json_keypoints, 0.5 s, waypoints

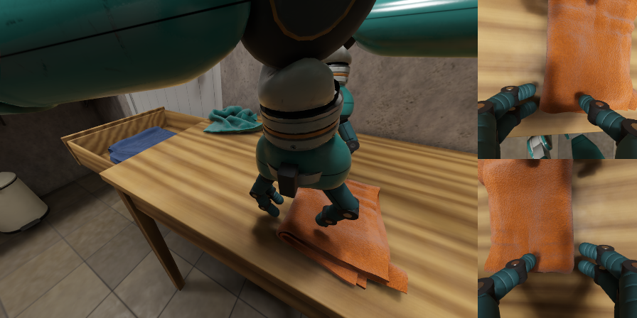R 469 -163 864, -31 1 -95, 50 85 -15, 49, tips 0 -34 146, 12 33 146, -12 32 146. L 350 -88 861, 16 -25 -96, -50 -86 14, 49, tips 0 34 145, 12 -33 147, -12 -32 146. Base. Head 0 34. Camera 196 0 1059, 83 0 -57, 0 -100 0
{"right": {"points": [506.7, -164.8, 977.5, 451.8, -192.9, 868.9, 486.2, -133.6, 858.3], "thumb": [0.0, -33.8, 145.6], "index": [11.5, 33.0, 146.1], "middle": [-11.5, 32.3, 146.3]}, "left": {"points": [331.0, -58.7, 975.8, 332.7, -117.9, 865.8, 367.3, -58.4, 856.3], "thumb": [0.0, 33.8, 145.2], "index": [11.5, -33.0, 146.6], "middle": [-11.5, -32.5, 146.2]}, "base": [0.0, 0.0, 0.000], "head": [0.000, 0.601]}

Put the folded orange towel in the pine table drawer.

{"right": {"points": [505.0, -166.6, 944.4, 450.2, -194.5, 835.6, 484.5, -135.1, 825.3], "thumb": [0.0, -34.1, 145.6], "index": [11.5, 33.3, 146.1], "middle": [-11.5, 32.6, 146.3]}, "left": {"points": [332.9, -62.1, 942.7, 334.9, -121.2, 832.6, 369.6, -61.5, 823.2], "thumb": [0.0, 33.7, 145.3], "index": [11.5, -33.3, 146.7], "middle": [-11.5, -32.7, 146.2]}, "base": [0.0, 0.2, 0.000]}
